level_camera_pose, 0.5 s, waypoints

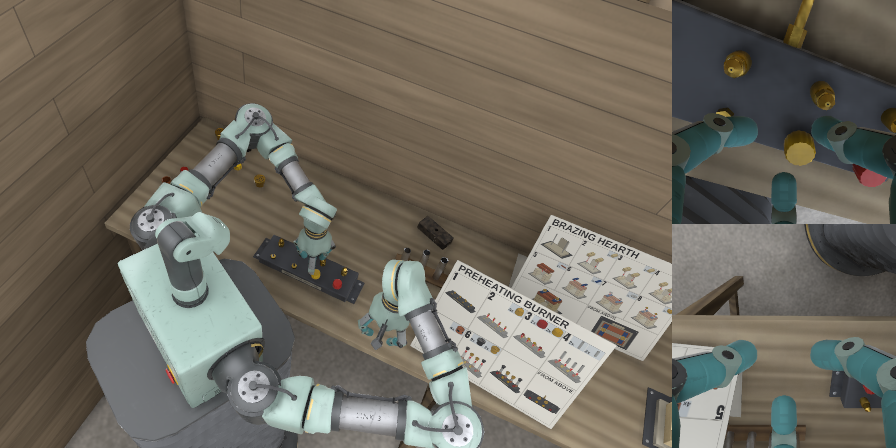R 222 1121 507, 0 100 0, -58 0 82, 41, tips 0 -29 147, 25 14 147, -25 14 147. L 63 1290 793, 1 100 2, 90 -1 43, 42, tips 0 29 147, 25 -14 146, -25 -14 146. Base. Camera 2232, 8 81 58, 99 -10 0
R556780377500600500442500582041t500500500i500500500m500500500 L516822448501600502590499543042t500500500i500500500m500500500 B500500500

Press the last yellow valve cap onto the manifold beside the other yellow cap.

R555780377500600500442500582041i500500501m500500501 L487820493500600501587500549042
